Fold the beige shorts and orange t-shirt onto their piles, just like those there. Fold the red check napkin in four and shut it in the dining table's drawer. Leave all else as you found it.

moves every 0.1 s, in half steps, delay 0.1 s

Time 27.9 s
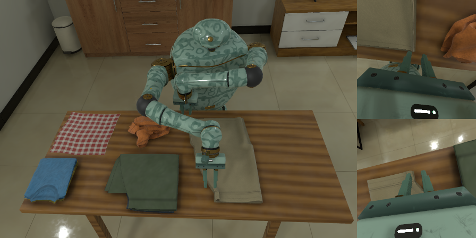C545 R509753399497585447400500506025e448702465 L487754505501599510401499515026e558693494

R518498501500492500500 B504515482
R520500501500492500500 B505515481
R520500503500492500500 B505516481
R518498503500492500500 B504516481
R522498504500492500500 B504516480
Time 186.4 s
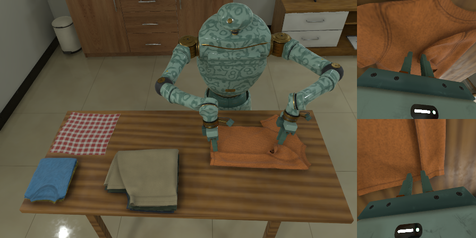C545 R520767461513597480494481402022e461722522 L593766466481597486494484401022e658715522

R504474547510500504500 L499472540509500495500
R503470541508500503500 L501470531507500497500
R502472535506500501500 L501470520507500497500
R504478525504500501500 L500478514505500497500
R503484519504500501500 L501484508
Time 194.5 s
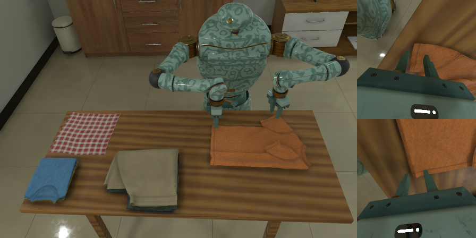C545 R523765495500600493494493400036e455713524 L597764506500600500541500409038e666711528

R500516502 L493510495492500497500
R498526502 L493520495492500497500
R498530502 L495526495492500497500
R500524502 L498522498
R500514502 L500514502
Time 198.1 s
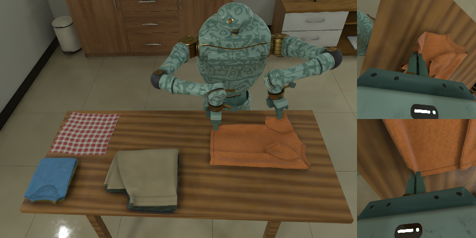C545 R522764486500600496494496400002e457713523 L595749484525596492517488402003e649694519

R499490482512500500500 L494478450514528492500
R499492480512500500500 L495486448515530494500
R497496479514500498500 L495492448515530496500
R497498481514500498500 L495500446514530500500
R497500483514500498500 L493508444513530504500
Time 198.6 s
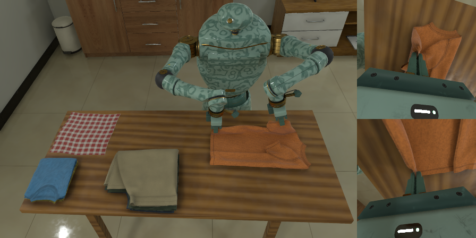C545 R521762480501600510494510401002e464712520 L594745468529596499487503401003e634688515

R499502484516500499500 L493516444513532506500
R499506484516500499500 L495522446511530508500
R498508486514500498500 L494530450508528512500
R498508486514500498500 L494536452506526515500
R498510487514500498500 L493544456503524517500
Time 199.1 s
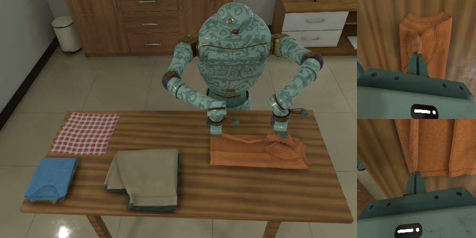C545 R521764475502597525494525403002e473712517 L592751454520598502461510409003e624695511

R500512490512500500500 L494550462503522517500
R499514492510500500500 L495550471501518516500
R497512493506500499500 L498544477499514516500
R499510496504500501500 L498536486498510512500
R498506498 L497524493498506510500
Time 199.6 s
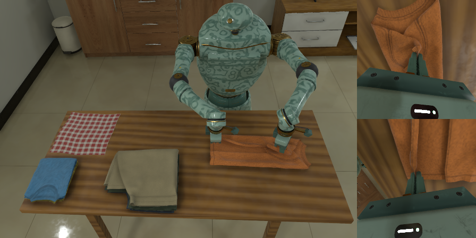C545 R520767472502594533494533406002e480714516 L592763446508600502447506416003e622703509

L500512498
R500500502
hold
R500500502502500498500
hold
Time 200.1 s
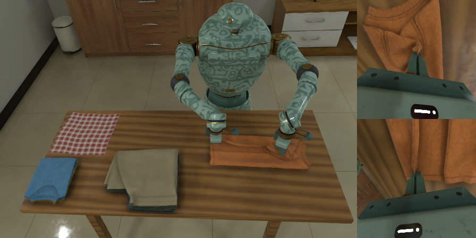C545 R520768472502594534494534406002e481715515 L591765445505600501445504416003e623706508

R500498500500500500500
L500498502498502500500
R501496496492500501500 L498498500496502501500
R499496494486500502500 L498500500495500505500
R499496496 L500500500495500503500
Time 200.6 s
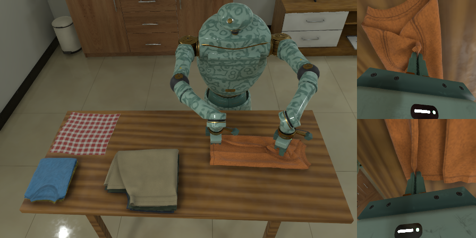C545 R520768471502595530494530405002e481715516 L591765445504600499445502417003e624706509

hold
hold
L500498502
R500498502498500500519 L500498502500500500519
R500496500
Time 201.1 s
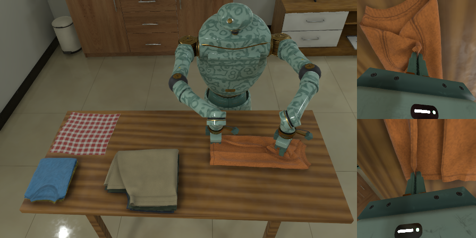C545 R520768471502596528494528404005e479715516 L591765445503600498445500417005e626706509

L500498500
R500498498
R500498498 L500498500
hold
hold
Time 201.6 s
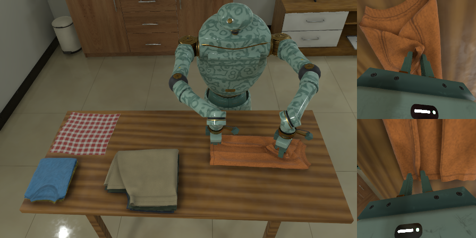C545 R520768470502596527494527404021e479715516 L591765445503600498445500417022e625706509

R499500496494500501500 L496500497497500504500
R499502492486500502500 L493500493492500509500
R498502487477500502500 L490500486490500512500
R499502484471500503500 L487500482487500514500
R497500479469500503500 L482500477485500514500
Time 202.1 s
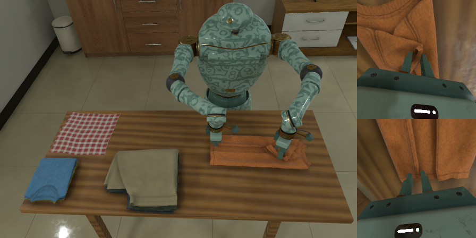C545 R520768468501599515494515401021e476715516 L590766442496600492445492417022e628707509

R498498477469500503500 L478500472484500513500
R498498473471500501500 L475498465484500511500
R497498471473500502500 L474498461484500509500
R496496473480500501500 L474496463486498510500
R498490477486500500500 L475490467488496508500
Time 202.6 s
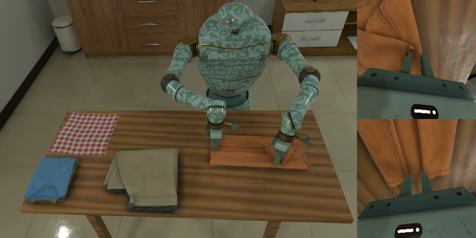C545 R520768460499599488494488401021e469717518 L583766433486597479447474419022e626711509

R496474487492500501500 L481474481495492503500
R494460499 L488460498500488498500
R493458507 L495458507500490498500
R495464507 L499464508500492498500
R497474506 L501472504502494498500
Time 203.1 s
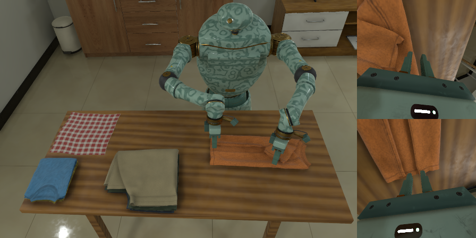C545 R518760459499599483494483402021e467713519 L580757430487596475454472416022e621707508

R497480504 L499480504
L499490504
R500496502 L502496502
hold
hold
hold
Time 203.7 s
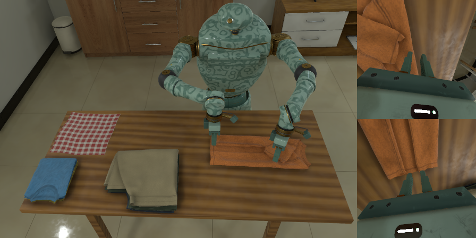C545 R518757459499599483494483402021e467711519 L580755431487596476455472415022e621705508

R501498504 L501498504
R503498507 L503498507 B501501499
R503498507 L505498509500498500500 B503501498
R505498507 L506498511 B505501497
R507500509500498500500 L508498514 B506501497
R508498514 L509498516500498500500 B506501496
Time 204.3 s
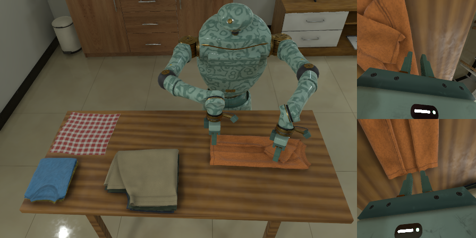C545 R518757459499599483494483402021e466711518 L580755431487596476455472415022e625705506

R509498516 L511498518e530506505 B507501495
R509498516498498500500 L510498522 B509502495
R511500516500496500500 L512500522500498500500 B510502494
R513498518 L516500525 B511502494
R512496522500498500500 L515498529500498500500 B512502493
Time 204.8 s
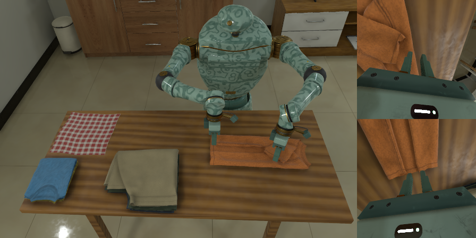C545 R518757459499598483494483402021e464711516 L580755431487596475455472415022e630705503

R514498523500498500500 L516498527502496500500 B512502493
R514500523500496500500 L515498529502496500500 B513503492
R514498525 L519498532 B513503492
R514498525500496500500 L519498532500498500500 B514503492
R516498525 L519498534500496500500 B514503492
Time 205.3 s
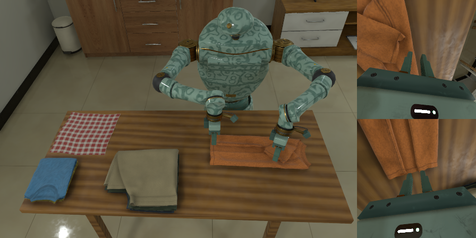C545 R518757459499598482494482402021e460710512 L580755431487596475455472415022e637705496

R516500525500496500500 L519500534502496500500 B514503491
R518500525 L521500534502496500500 B514502491
R516498525502498498500 L519498534 B514502492
R514498525502496498500 L517498533500498500500 B514503492
R516498525500496500500 L519498532500496500500 B514503491
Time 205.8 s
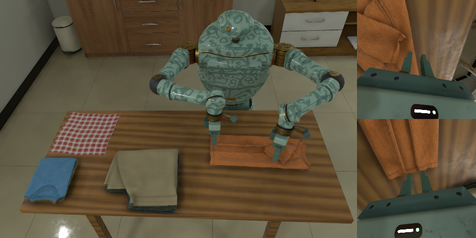C545 R518757459499598483493483402021e457709508 L580755431487596475455472415022e644705490

R516498523 L519498530 B514503492
R514498523500498500500 L515498529500498500500 B513503492
R514500523500496500500 L515498529502496500500 B512502492
R512498522500496500500 L515498529 B512502493
R511498520 L514498527500498500500 B511502494
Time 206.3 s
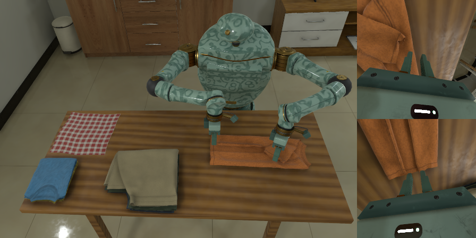C545 R518757459499598482494482402021e454708503 L579755431487596475456472415022e648704482

R511500518500498500500 L514500523500498500500 B510502494
R511498518500498500500 L512498522 B510502495
R510498514500498500500 L511498520500498498500 B509502495
R508500512 L509500516 B507501495
R506498511500498500500 L508498514500498500500 B505501496
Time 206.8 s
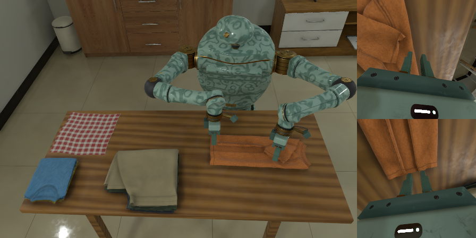C545 R518757459499598482493482402021e453707500 L579755431487596475455472415022e650704478

R504498511 L506496513 B505501498
R505498507 L505498509 B504501498
R504500503 L503500505
R501498504
hold
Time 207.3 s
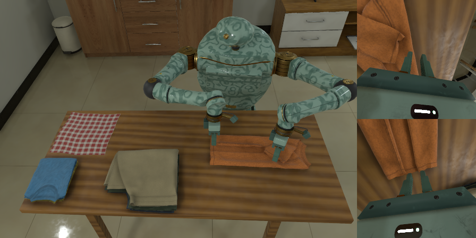C545 R517757459499598482493482402021e452707499 L579755431487596475455472415022e651704476

hold
hold
hold
R499498508500506498524 L493496503502492500524
R498498514500514498500 L487496506504482501500
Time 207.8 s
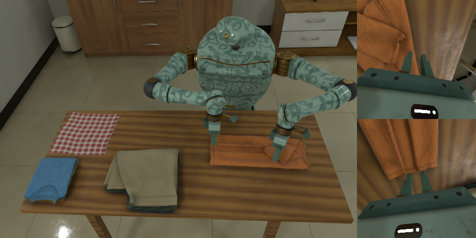C545 R517757459499598483493482402021e451707499 L579755431487596476456472415023e651704476

R497500518501522496500 L480494509506472499500
R498500522501528496500 L474494508508466499500
R498500522501530496500 L470494509508464499500
R498498522499530494500 L470496511508464499500
R498498522499530494500 L470496511508464499500
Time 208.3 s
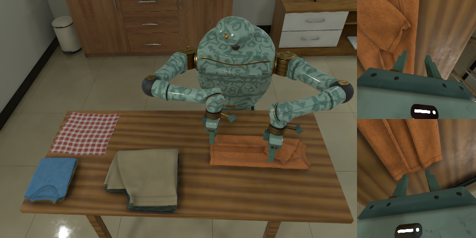C545 R517757464499599483472483405045e450704500 L573754433493598479479478405046e644703472

R499500520501530496500 L468496511508464499500
R499500518501530496500 L468496511508464499500
R499500516501530494500 L466498510508464499500
R499500516501528494500 L463498512506464499500
R500500514501528494500 L463498512506464499500
